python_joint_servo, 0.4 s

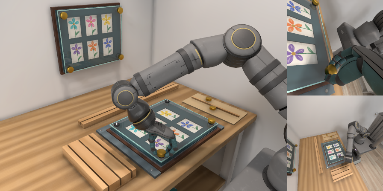R joints 7 51 57 91 -35 99 -162, 364 168 51, 0 0 -100, -74 -68 0, 21, tips 12 21 105, 20 54 106, 5 55 106. Torso joints 533. Base. Camera 12 585 511, 64 -62 -45, -68 -73 2
arm.servo_j([0.116, 0.890, 0.992, 1.594, -0.603, 1.728, -2.834])
arm.gripper.move(0.021)
arm.move_thumb(0.012, 0.021, 0.105)
arm.move_index(0.020, 0.054, 0.106)
arm.move_middle(0.005, 0.055, 0.106)
torso.move(0.533)
base.move(0.000, 0.000, 0.000)

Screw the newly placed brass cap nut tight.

arm.servo_j([0.127, 0.891, 0.985, 1.584, -0.567, 1.717, -2.783])
arm.gripper.move(0.004)
arm.move_thumb(0.015, 0.049, 0.094)
arm.move_index(0.018, 0.045, 0.101)
arm.move_middle(0.004, 0.045, 0.100)
